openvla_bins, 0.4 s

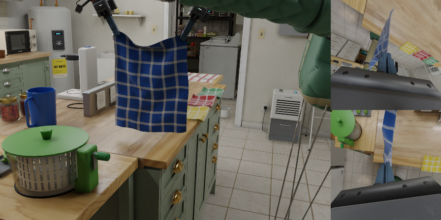R 65 -263 1170, -46 85 25, -1 -28 96, 2. L -185 -292 1228, 42 86 27, -1 -29 96, 2. Base. Camera 1400, 2 -96 -28

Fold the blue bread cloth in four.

124 134 115 128 150 133 0 120 131 127 127 150 136 0 128 128 128
